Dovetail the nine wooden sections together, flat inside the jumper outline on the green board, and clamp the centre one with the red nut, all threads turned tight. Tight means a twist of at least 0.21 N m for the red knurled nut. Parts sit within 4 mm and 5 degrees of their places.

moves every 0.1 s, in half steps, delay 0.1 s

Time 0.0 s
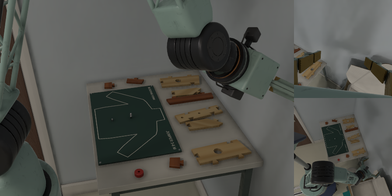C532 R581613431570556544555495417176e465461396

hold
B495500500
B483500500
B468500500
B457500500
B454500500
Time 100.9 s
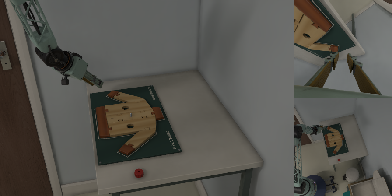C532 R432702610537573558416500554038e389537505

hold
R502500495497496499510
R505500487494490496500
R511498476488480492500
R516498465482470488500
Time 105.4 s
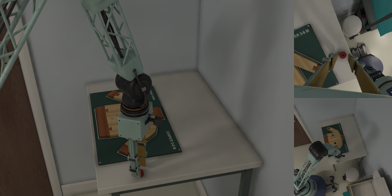C532 R485717480500600500468500405048e449524452

R500518500
R500510500
hold
hold
R500500500
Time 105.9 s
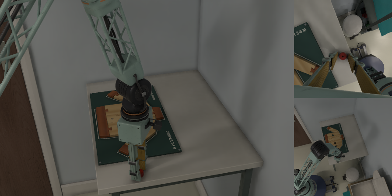C532 R485720479500600500468500405048e450526453

R500500500500500500472
hold
hold
hold
hold
hold
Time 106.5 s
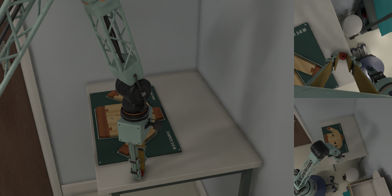C532 R485720479500600500468500405032e450526453

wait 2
R500490500
R500478500
R500460504
R498450516501498502500
R494448542499494503500
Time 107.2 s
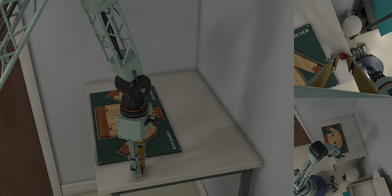C532 R485714480500600500468500405032e445521450

R493456570498490501500
R490470593498488501500
R487480608501486502500
R486492615503486501500
R484498615504486500500
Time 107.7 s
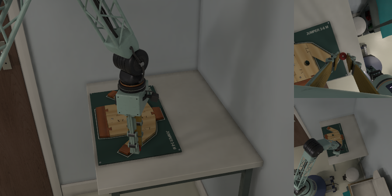C532 R483704499500600498477498403032e438520457

R485502617504486500500
R486500617504486500500
R486502617504486500500
R486502615504486500500
R486504615504486500500
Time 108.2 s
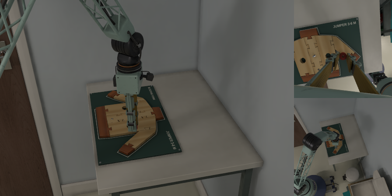C532 R479704534500600498491498400032e432529477

R487506612504486500500
R487510599506488500500
R490512585506490500500
R492516569506492500500
R495520550504494500500
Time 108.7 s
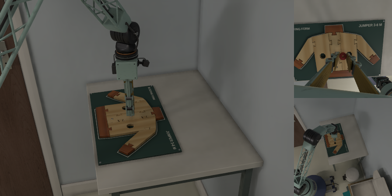C532 R475705558500600498502498400032e430538489

R496520528504496500500
R498518510
hold
hold
hold
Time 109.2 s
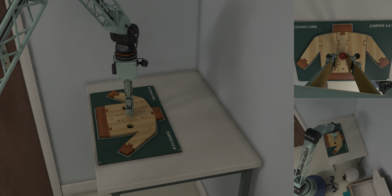C532 R474709565500600500505500400032e430542493

hold
R500502500
R503506501
R503510501497500499500
R503510501
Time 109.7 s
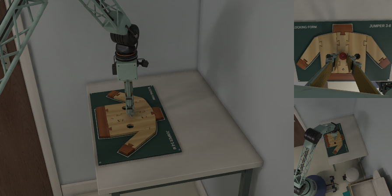C532 R475710565500600500505500400032e431542493

R501508502
R500508500
R500510500
R500508500
R500508500
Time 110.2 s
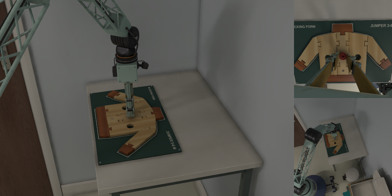C532 R475713566500600499505499400032e431544495

R500508500
R500510500
R500500500
hold
hold
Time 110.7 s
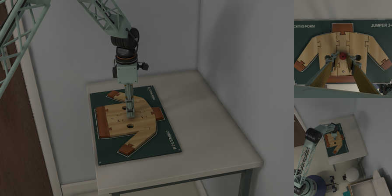C532 R475714566500600499505499400032e432545495

hold
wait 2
R502500499500510500500
R502502499500526500500
R500502500500550500500
R500502500500570500500
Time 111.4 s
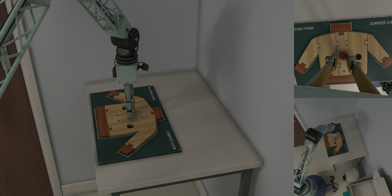C532 R475714566500600500496500400032e432545495

R500502500500578500500
R500502500500580500500
R500502500500580500500
R500502500500578500500
R500502500500578500500
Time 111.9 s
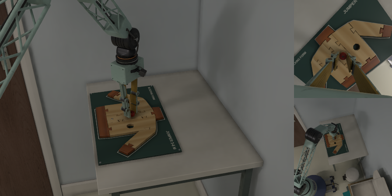C532 R475714566500600500431500428032e432545495

R500502500500580500500
R500502500500580500500
R500502500499578498500
R500502500499578498500
R500502500499580498500
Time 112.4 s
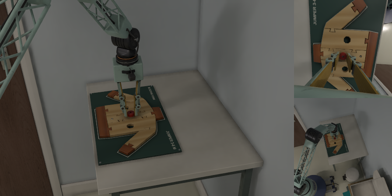C532 R475714566500600499400500502032e432545495

R500502500499580498500
R500502500499578498500
R500502500499578498500
R500502500499580498500
R500502500499580498500
